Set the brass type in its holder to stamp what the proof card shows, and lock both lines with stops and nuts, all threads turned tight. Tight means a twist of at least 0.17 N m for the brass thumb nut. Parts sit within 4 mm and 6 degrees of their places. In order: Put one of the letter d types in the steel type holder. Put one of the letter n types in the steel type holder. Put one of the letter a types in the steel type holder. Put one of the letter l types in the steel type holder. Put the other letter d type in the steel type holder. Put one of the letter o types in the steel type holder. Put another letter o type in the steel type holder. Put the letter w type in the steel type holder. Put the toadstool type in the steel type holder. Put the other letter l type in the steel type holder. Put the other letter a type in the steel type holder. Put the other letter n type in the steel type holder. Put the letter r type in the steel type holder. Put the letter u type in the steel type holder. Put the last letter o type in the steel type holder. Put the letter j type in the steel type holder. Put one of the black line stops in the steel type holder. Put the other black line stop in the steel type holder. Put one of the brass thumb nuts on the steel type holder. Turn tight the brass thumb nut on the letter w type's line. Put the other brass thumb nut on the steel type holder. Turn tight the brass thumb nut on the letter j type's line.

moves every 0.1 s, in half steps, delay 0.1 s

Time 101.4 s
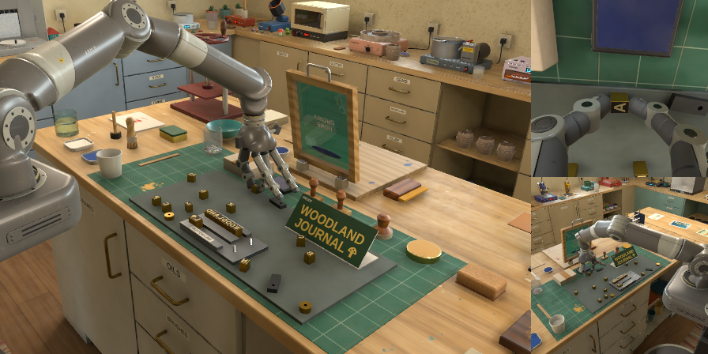C526 R494665591504600496568495427018t500478677i530625657m500520679r470623658e422551541

Rt500511495i500495505m500483493r500496503
Rt500515493i500493506m500477490r500493506
Ri500492506m500479491r500493505
R500486500t500514495i500492506m500478491r500494504e492494500
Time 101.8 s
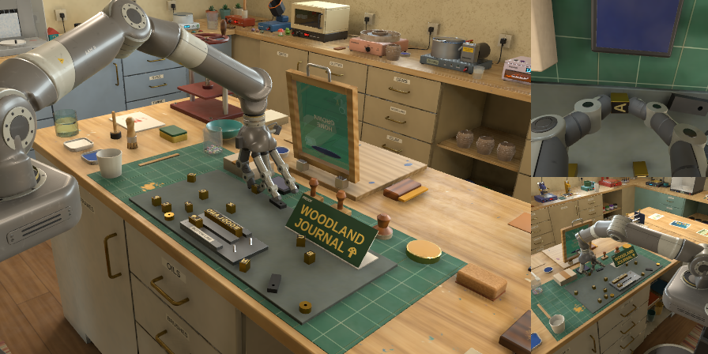C526 R495665591504600496568495427015t500480675i530618663m500519678r470615666e422551541

R500468500t500514495i500492506r500495504e488482499
R496456494500504500500i500492505r500492505e486470497
R491454486500510500500i500492505
R478464461500532500500i500492505r500495503
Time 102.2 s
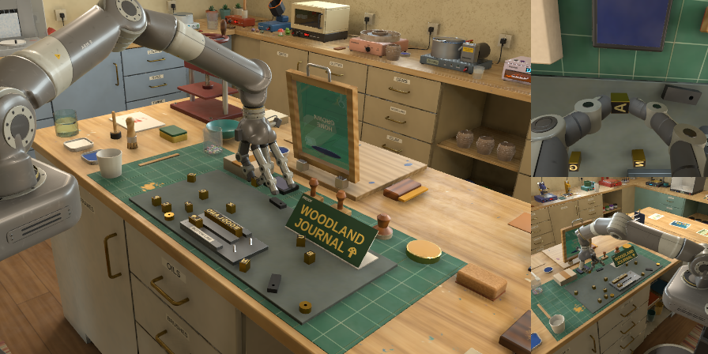C526 R494657590504600496566495425015t500480676i530607670m500519678r470606671e419545540

R460484426500558500500i500492505r500496502
R444498399500578500500i500492504r500496502
R438500385498592500500
R433498380498596502500r500496502
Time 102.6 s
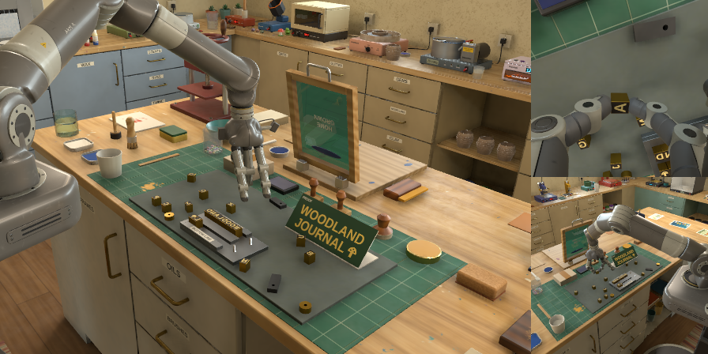C526 R483655569501600496515496401015t500480676i530598675m500519678r470602673e406533539

R433498378498596502500i500496501r500496502e432468494
R435500377498596500500
R435502381498594500500
R445502403498578502500r500498501
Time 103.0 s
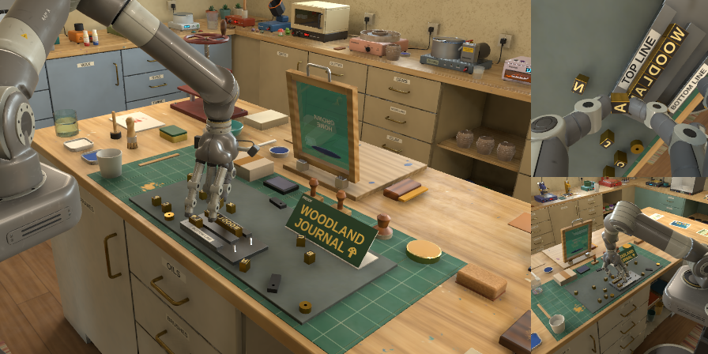C526 R468655543498600497446496416015t500480676i530594676m500519678r470598675e392525537

R462504430498554502500
R480512461496532502500
R493524486
R500522498
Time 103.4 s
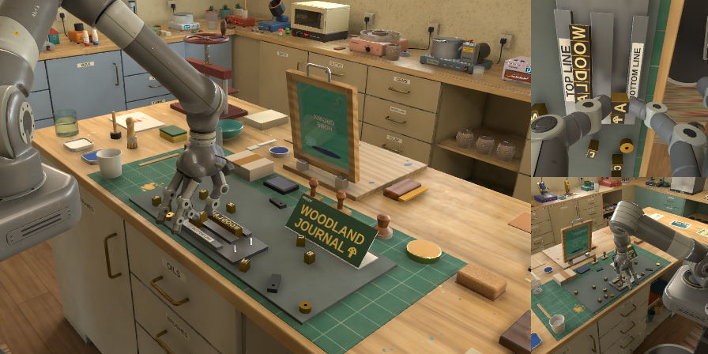C526 R462658533496600497425495434015t500480676i530594676m500519678r470597676e388526537

R502510500
hold
hold
hold
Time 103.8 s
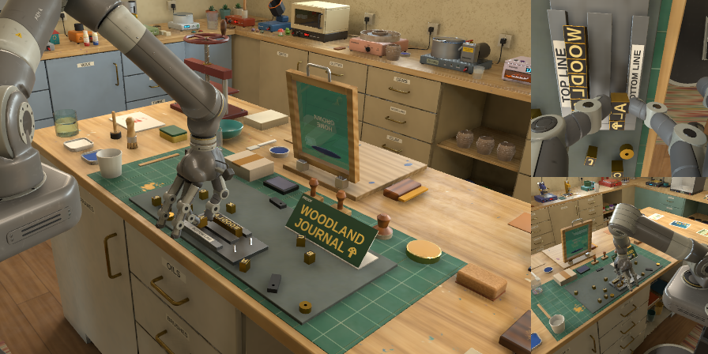C526 R462659533496600496425495434015t500480676i530594676m500519678r470597676e389527538

R500500502500502500500
R498502504500504500500
R498506504
R498508502
R500508500
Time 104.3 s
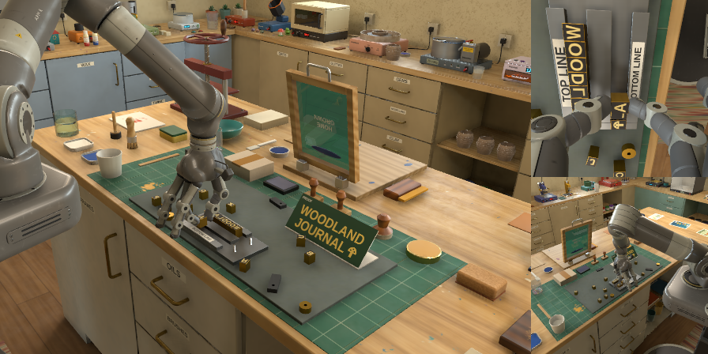C526 R462660534496600496424494435015t500480676i530594676m500519678r470597676e389528539

R500508500
R498504502
R496502504
hold
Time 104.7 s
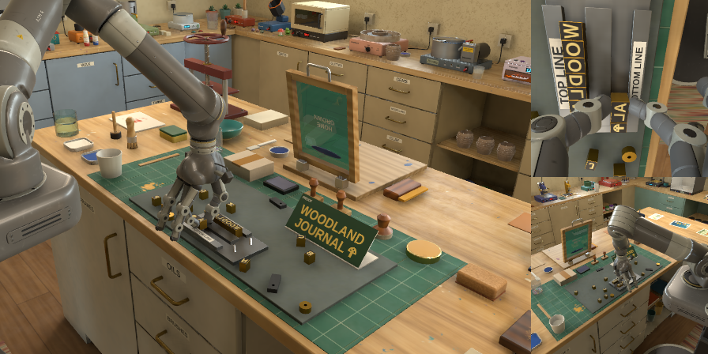C526 R462661534496600496424494435015t500480676i530594676m500519678r470597676e389529539

hold
Rt500510496m500483493r500499500
Rt500503499m500494498
Rt500499500m500501500r500501500
R500496500t500498500m500502500r500501500
R500482500t500497500m500503500
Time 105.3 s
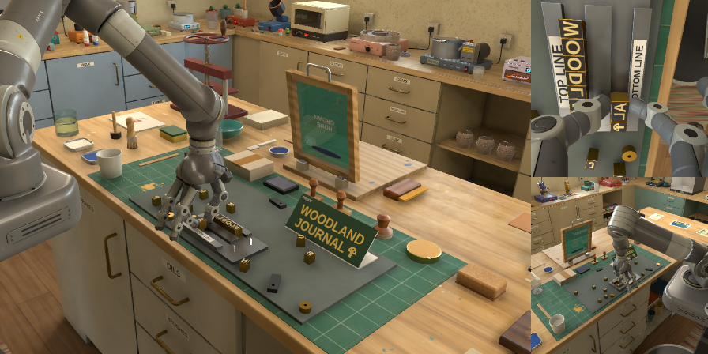C526 R462661534496600496424494435019t500478676i530594676m500521678r470597676e389529539

R500470500t500497500m500503500
R504474506500490500500t500497500i500510495r500509495
R511482513500476500500i500516492r500515491
R520492529500450500500t500498500i500522488r500520487
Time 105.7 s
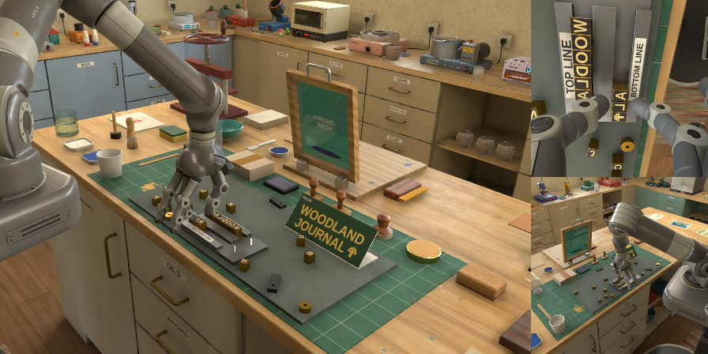C526 R463656536496600496430495429025t500475676i530602672m500523678r470604672e388525537

R524498543500426500500i500516490r500518487
R529500550500412500500i500513490r500513490
R533500554502406500500i500506495r500508494
R533500554502404500500i500504497
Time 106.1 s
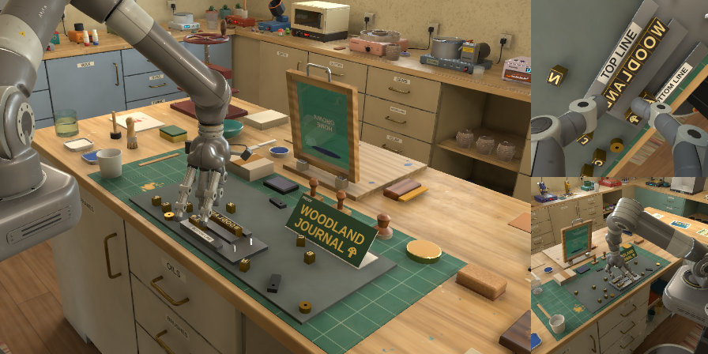C526 R469656546499600495486495401026t500474676i530618663m500524678r470623659e395523535

R533498554500404500500i500505496r500502498
R531498554500406500500i500505496
R529500550502412500500r500502498
R524500539502432500500r500504497
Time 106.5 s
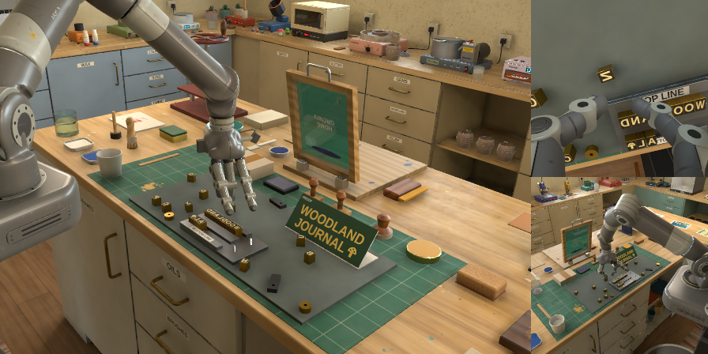C526 R476656558503600495555494416026t500474676i530623658m500524678r470622660e405522533

R515502525502454500500
R507510514502478500500r500502498
R502516504502494500500
hold
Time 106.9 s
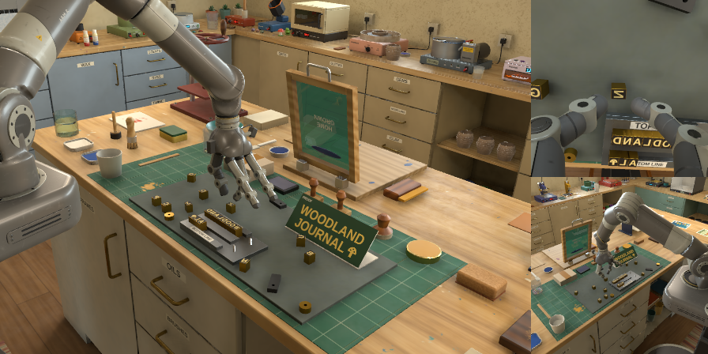C526 R478658562503600497572495430026t500474676i530624657m500524678r470625657e408523533

hold
hold
hold
R500512500
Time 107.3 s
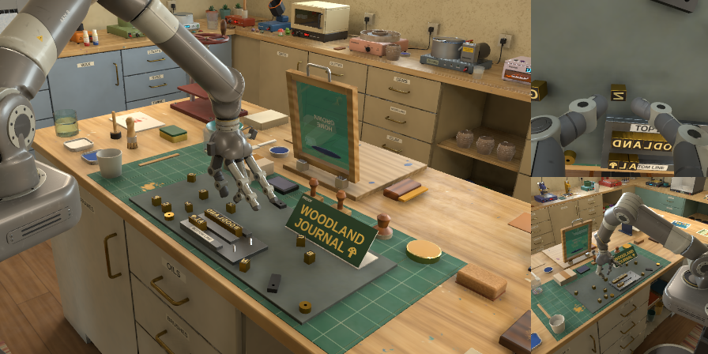C526 R478658562503600497571495430026t500474676i530624657m500524678r470625657e409523533

R500524500498500500500
R500528500
R500528500
R500520498
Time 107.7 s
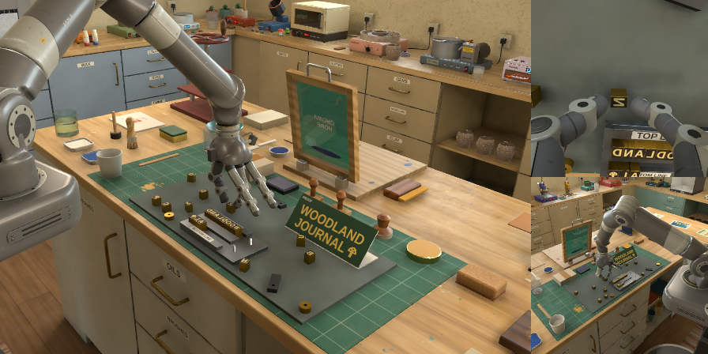C526 R478664562503600496571495430026t500474676i530624657m500524678r470625657e410527535

R500510498
R500504500
hold
R500500500
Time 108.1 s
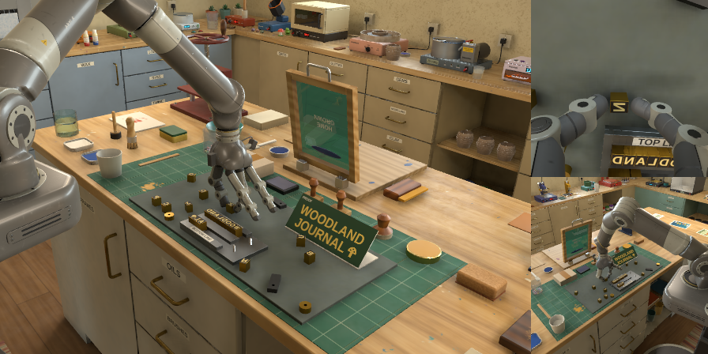C526 R478665561503600496571495430026t500474676i530624657m500524678r470625657e410528535

hold
Rt500504500m500495500
Rt500505500
Rt500505500m500494500
Rt500505500m500494500
Rt500502499m500495498
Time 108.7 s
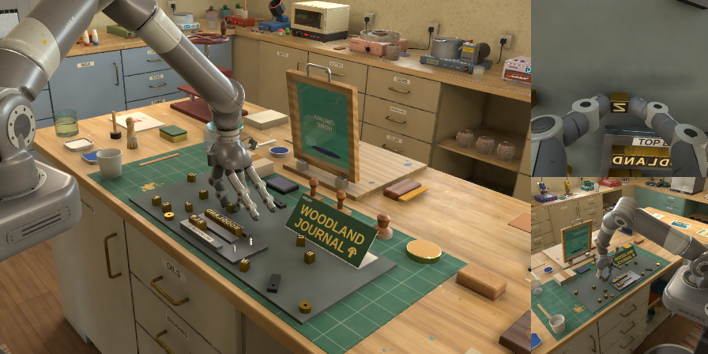C526 R478665561503600496571495430018t500478676i530624657m500519679r470625657e410528535

Rt500508497i500497503m500488495r500495504
Rt500513495i500493506m500480491r500493506
Rt500515494i500493506m500479490r500493506
R500496500i500492506m500478491r500492506
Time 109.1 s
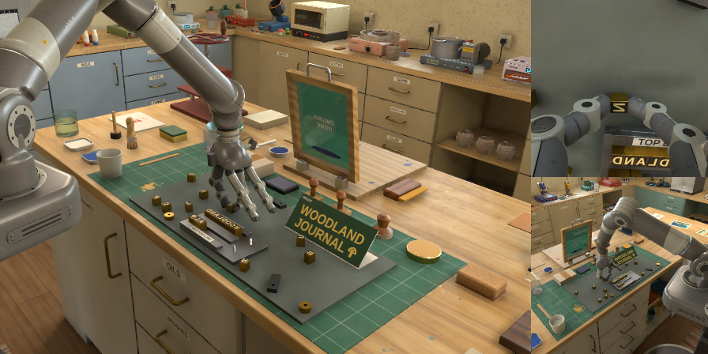C526 R478665561503600496571495430015t500479676i530619662m500518678r470619662e410528535

R500480500i500492506r500492506
R500462498i500492506r500492506
R498454494500506500500i500492505r500492505
R495456488500518500500i500492505r500492505
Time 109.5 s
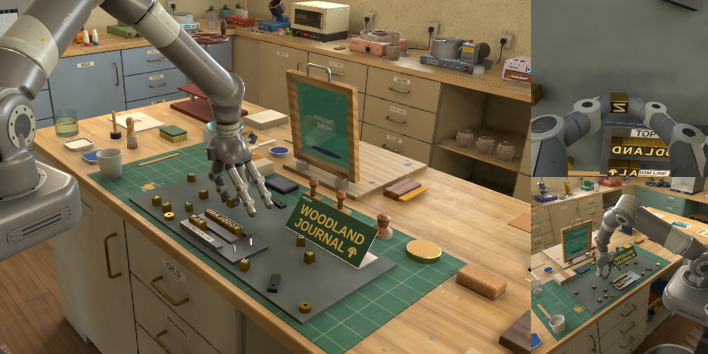C526 R478658561504600496570495429015t500479676i530610669m500518678r470610669e408524533

R488474473500544500500i500494504r500492505
R479492455500570500500i500493504r500492505e462498508
R475500441498588500500
R474500437498596500500i500498501r500497502
